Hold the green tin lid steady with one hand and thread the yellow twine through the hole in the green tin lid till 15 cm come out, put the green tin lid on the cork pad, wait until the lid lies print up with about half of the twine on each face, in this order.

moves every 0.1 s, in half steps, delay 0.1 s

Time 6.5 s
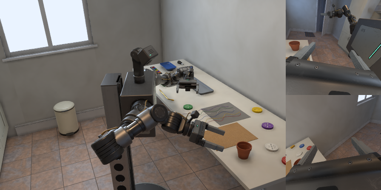C526 R579667483593529476476495403110e465657464 L557687643486507401401498514110e535715759

B516501551
R496500498 B513501541
L498498498 B510501532
B507501522
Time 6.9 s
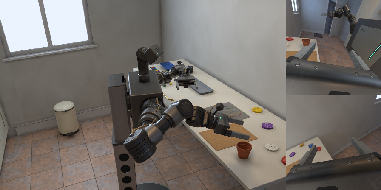C526 R601667498595529488489495401110e490657465 L559687654499507400400498501110e523715766

hold
R496498498 L498500498
R494498497
hold
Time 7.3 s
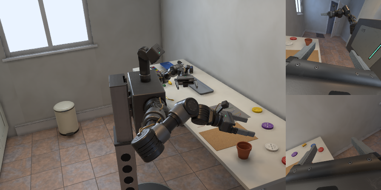C526 R603667499595529489490495401110e493657465 L559687655500507400400498499110e522715767

hold
hold
R509506509504498502497 L502502504 B500500500
R516514518510496503493 L499504508502498500500
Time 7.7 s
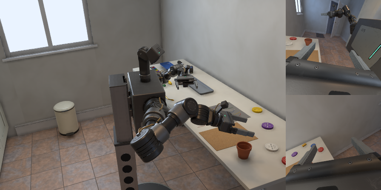C526 R603667500595529490491495401107e493657465 L559687655500507400400498500110e521715767

R532530536519492508500 L500506514504498500500
R547540550527488511497 L502510518506498501500
R558548561533484514500 L505514525508496503500
R561550567535484514496 L507518531510494503497
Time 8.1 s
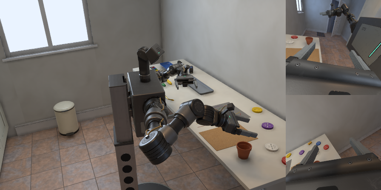C526 R611674509593536502498511401100e505661463 L559689659502511401400498498110e518712769

R556548577535484514500 L504520539512494501500
R553546586532482516496 L503522545514494502500
R552544596530480518500 L505524549516492502500
R553542605528480519497e641588534 L505524549516492504500
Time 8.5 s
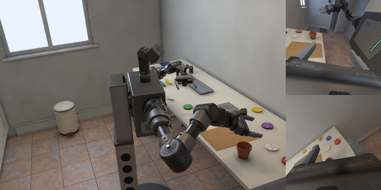C526 R621682522588543519506531405092e520669463 L560693666506518402400497493107e512708772

R548540610526480521500 L507526549516492504500
R542534613522480521496e619550550 L507526549514494504500
R531530616518480520500e601522550 L504526551514494502497
R525526618516480520497e593508553 L502524551516492502500
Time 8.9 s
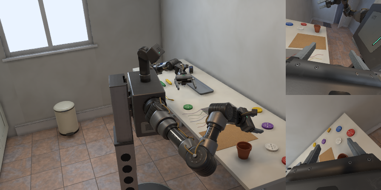C526 R630691546577550540513549414085e550685473 L561698676511529405401496488105e502699777

R521526621514480522500e588500554 L502524551516492502500
R519526621512480521496e586496560 L505526549516492504500
R512524622510480521500e581488564 L506526551516492504500
R504524623506480521497e577486565 L506526551516492504500
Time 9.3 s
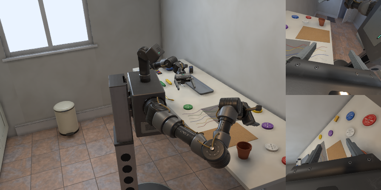C526 R634696570562556554517558420078e567684485 L562703686515539409402495482104e495691780

R496522622502482520500e577488571 L504524551516492502500
R490518620500482520496e574476579 L504524551516492502497
R487518619498482520500e567472580 L504526551516492502500
R483520617496482520496e561462581 L504526551514494502500
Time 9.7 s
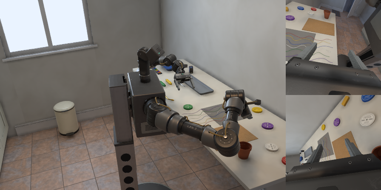C526 R633700594547564561518561423071e582680500 L563708696519548415403496476101e489683780

R475524618492484519500e560464589 L504526551516494504500
R471522615490484517495e555464599 L504524551516492504500
R465524613486484517500e549454602 L504524551516492502500
R464524609484486516496e542448607 L504524551516492502500
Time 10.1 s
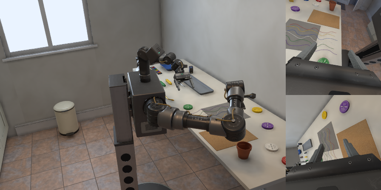C526 R628705616531572561519559421062e593673518 L564713706522557421404497471101e486678781

R458526608480488514500e535438615 L504524551516492502500
R454530603477488511494e528442626 L502524551514492504500
R453532599473490509500e517432633 L503526547514492504500
R451532595469492507495e504422641 L504528539514494502500
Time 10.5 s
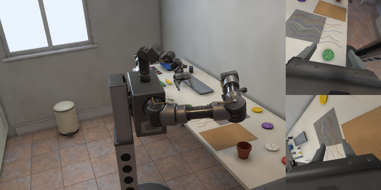C526 R619711637520583552521548415052e598661542 L565718716525565428406498466101e484675780

R450530589466494502500e489414650 L505528531512494501500
R448530583462496498495e474418660 L505530523510496501500
R454532571461500492500e458424658 L504532515508496501500
R461534560461502488500e446436657 L507532507
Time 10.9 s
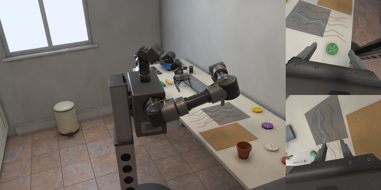C526 R609717653519593530524526406042e594645572 L566724721527570433407500463101e485676781

R473538547465504486500e442456642 L506530499504498500500
R484542538470506484500e441476626 L505526492
R499552528477504487500e457502598 L503522490
R512556519487502490497e476522566 L503518490
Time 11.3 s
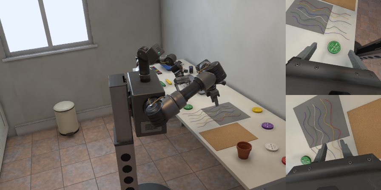C526 R606725662528595510523503403042e583640597 L567729720527571435407500462101e486679781

R519552510494502497497e496534534 L505514492
R518540504 L505510492
R510520501500500500500
hold
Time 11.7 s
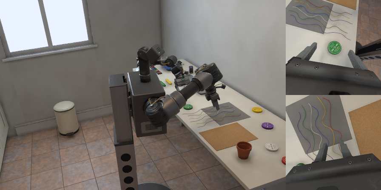C526 R609734663529595507522500402039e583645602 L568732719527571435407500462101e488682781

hold
hold
hold
L500500500
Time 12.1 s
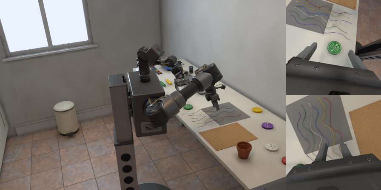C526 R609734663530595507522500402039e583645602 L567731719527571435407500462101e487682781

hold
hold
hold
R502512500500500500486 L501510492
R506526501500500500475 L502524482
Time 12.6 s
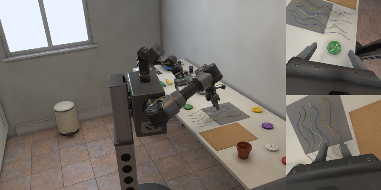C526 R609734663530595507522500402039e583646602 L567732719527571435407500462101e487682781

R510548503 L504546466
R511562505 L505562458
R509570505 L503568456
R508564503 L502564462
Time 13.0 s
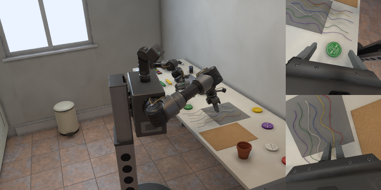C526 R610741664530595507522500402014e584651604 L568739714527571435407500462101e490688780

R506548501 L501552476
R502534500 L501540488
R500520500 L500528496
R500514500 L500518498
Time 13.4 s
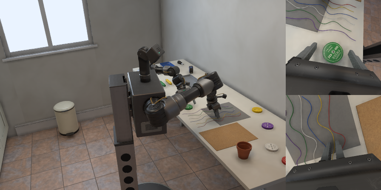C526 R611752664530595507522500402014e586659605 L568751709527571435407500462101e493698778

L500508500
hold
hold
hold
R500502500
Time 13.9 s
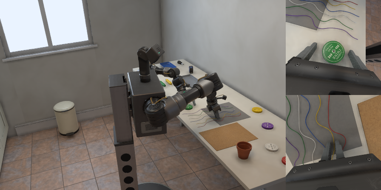C526 R612754665530595507522500402014e586660606 L568752708527571435407500462101e493698778

hold
R500504500
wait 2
L500500500500500500460
R500502500 L500500500500500500460
L500500500500500500460
L500500500500500502465
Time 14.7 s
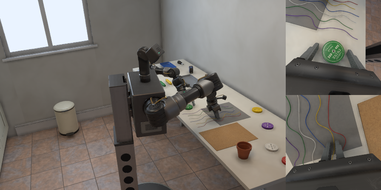C526 R612754665530595507522500402014e586660606 L568752708527571435407500462083e493698778

hold
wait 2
R500502500500500500486
hold
hold
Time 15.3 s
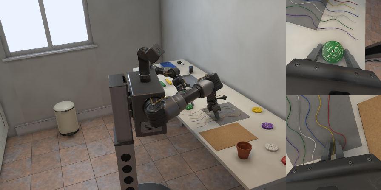C526 R612754665530595507522500402014e586660606 L568752708526571435407500462069e493698778

hold
R500502496
hold
hold
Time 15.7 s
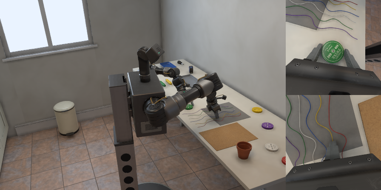C526 R611754665530595507522500402000e586660605 L568752709526571435407500462069e493698778

hold
R500500498 L502498498
R500496498 L502496498
R500490498500498500500 L502494498
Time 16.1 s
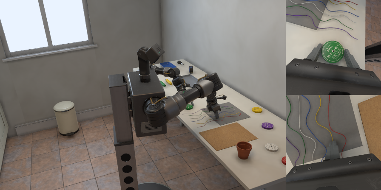C526 R611754665530595507522500402000e586660605 L568752709526571435407500462069e493698778

R500484500500496498500 L500490500
R500478500502492498500 L498488500
R500474500502486496500 L498484500
R500468500504480496500 L498482500
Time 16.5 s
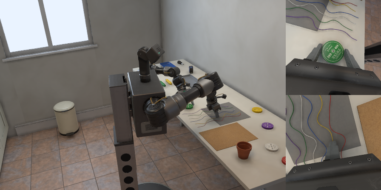C526 R611750665530595509526501403000e586657603 L568750709526571435407500462069e493697778

R500466500505476494500 L500478500
R500464500505470494500 L500474498
R498464502507466493500 L500472498
R500464502507462493500e509464457 L502470498
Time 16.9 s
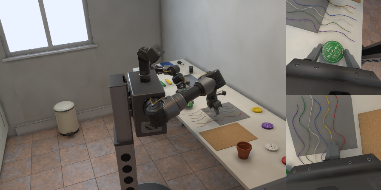C526 R611744665532593517542502409000e588651597 L568746708526571435407500462069e493695779

R498466502507460493500 L504468498
R498466502507460493500 L508468497
R498466502509460493500 L510468497
R498466502509460493500 L512470497
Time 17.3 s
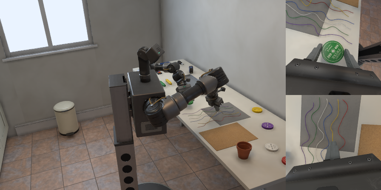C526 R611737665531590530565503424000e590645588 L569740708526571435407500462069e495694779

R498466502509460493500 L517470496500502500500
R496464502507460493500 L519470494
R498464502507460493500 L521472494500502500500
R496464502507464493500 L523474495500502500500
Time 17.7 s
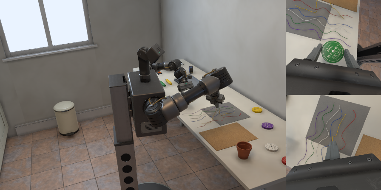C526 R611730666526587542583503444000e591642579 L573734708526571434407500463069e500696778

R496462500507468493500 L527474495
R496458500507472495500 L529472493500502500500e539496494
R498454500504476496500 L529472493e537484496
R498452502504482498500 L529472493500502498500e532480498
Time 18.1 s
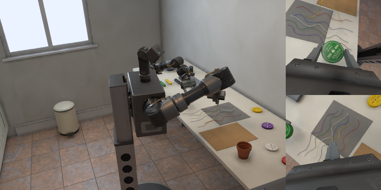C526 R610723666520584551593501463000e592639573 L578729707525571434407499464069e507696777

R498454500502488498500 L529474493e535482496
R498458500 L529474493500502500500e533482496
R500460500 L529472493500502500500e539478494
R500468500 L529474493500504500500e535478494
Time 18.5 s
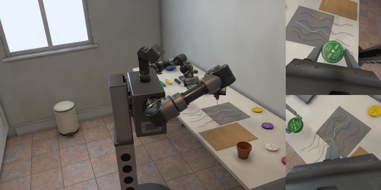C526 R610714666517583553595500470000e590635570 L583724705524571434406500465069e514692776

R500472500 L529472493e533476494
R500480498 L529474493e533476494
R500484498 L529474493500502500500e529474493
R500484500 L529474493e529472493
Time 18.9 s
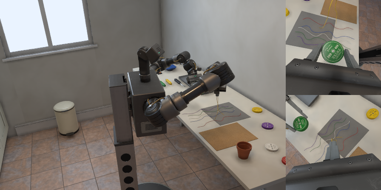C526 R610709666517583553595500469000e589632570 L589719704523571433406500467069e521688775

R500484500 L531472493e529468493
R500484500 L529474493500502500500e527472491
R500484500 L527474491e527472491
R500486500 L525478491e527474493
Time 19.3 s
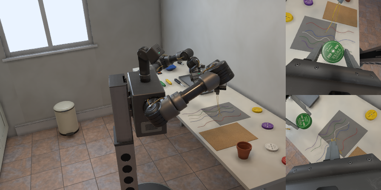C526 R610706666517583553595500469000e588630569 L595714703522571433405499469069e526682773

R500484500 L523478491500502498500e523478493
R500484500 L521482488e521484490
R500484500 L517484488
R498484500 L515486488
